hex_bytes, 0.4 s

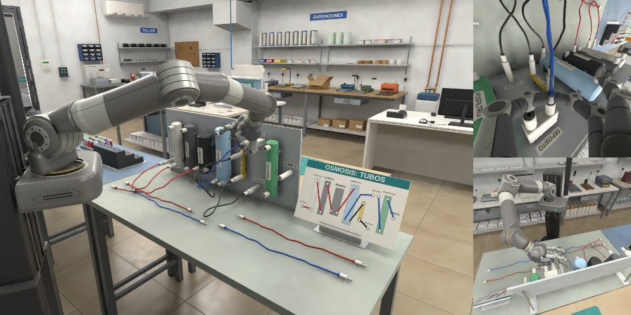R 11 379 1320, -28 73 63, -59 -64 48, 6, tips 0 -17 158, 30 94 176, 0 12 161, -30 94 176. Base. Camera 670, 0 31 95, 100 1 0

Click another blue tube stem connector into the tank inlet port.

8B97E076980C8037EBE268007538338008447E18008E484E8008377E87FC8007FE
